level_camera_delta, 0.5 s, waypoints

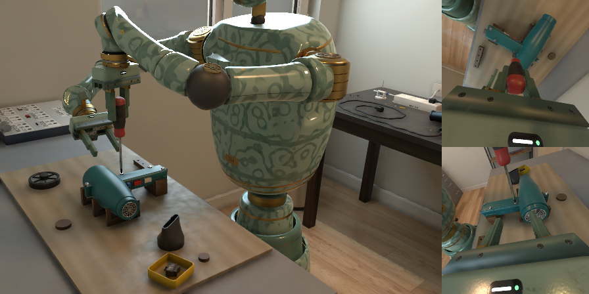R -294 466 1116, 56 42 -71, -78 -1 -62, 56. L -239 343 1044, -1 100 -1, -60 -1 -80, 29. Base. Camera 586, 1 37 93, 100 -4 0

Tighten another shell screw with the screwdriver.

R500500500 L501499501500573499472 B500500500
